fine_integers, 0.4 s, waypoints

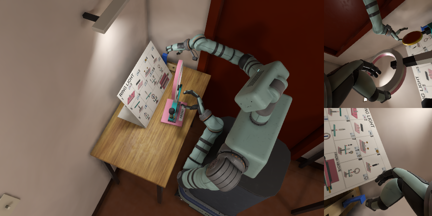R 590 -351 213, 39 -16 -90, 83 49 27, 47, tips 12 10 104, 20 69 105, 6 69 105. L 357 -51 296, 96 27 -3, -23 76 -61, 48, tips 13 -9 104, 20 -69 106, 6 -69 105. Base. Camera 121 570 1364, 25 -42 -87, -86 -52 1
58965,-35140,21288,13984,23161,926,4699,1219,961,10410,1969,6940,10537,572,6901,10505,35710,-5108,29608,-7234,14370,-2939,4765,1293,-880,10442,2029,-6908,10555,594,-6902,10516,0,0,0

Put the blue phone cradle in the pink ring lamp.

65709,-37921,17403,19690,23658,169,4672,1223,954,10410,1964,6982,10527,568,6906,10501,35738,-5098,29629,-7231,14367,-2943,4785,1313,-904,10436,2026,-6929,10556,590,-6909,10512,-18,11,0
